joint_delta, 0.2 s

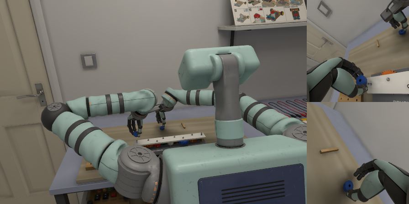R joints 112 22 -81 58 -131 73 -148, 684 76 880, 0 0 -100, 97 26 0, 34, tips 12 16 104, 20 63 105, 6 62 105. L joints 111 79 -71 135 123 -129 158, 472 218 955, 0 0 -100, -83 -55 0, 19, tips 13 -23 104, 20 -55 105, 6 -54 105. Torso joints 125. Base. Camera -299 228 1382, 93 -11 -36, -14 -99 -6

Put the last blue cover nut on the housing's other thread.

Rt500500500i500500500m500499499 L483506507509476514498485t501491498i499505499m500504498 B500500500
